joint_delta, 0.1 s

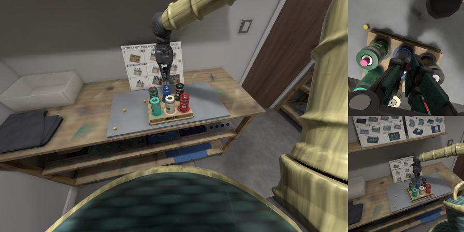R joints 138 14 46 98 -43 -64 43, 719 23 1025, 1 0 -100, 18 -98 0, 9. Torso joints 535. Camera 127 -3 1380, 65 -2 -76, -4 -100 0

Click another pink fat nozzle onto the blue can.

R503501499507499504503491
